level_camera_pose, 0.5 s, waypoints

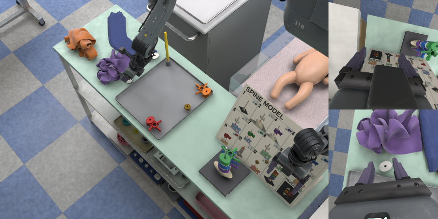R -273 1457 1079, -44 87 23, 46 0 89, 52. L 319 1272 473, -21 96 -20, -68 0 73, 94. Base. Camera 1504, -6 85 52, 100 7 0
R432864520456587523546500589052 L580818368479596480432500573094 B500500500

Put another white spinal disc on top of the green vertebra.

R432871520456586524549500587021
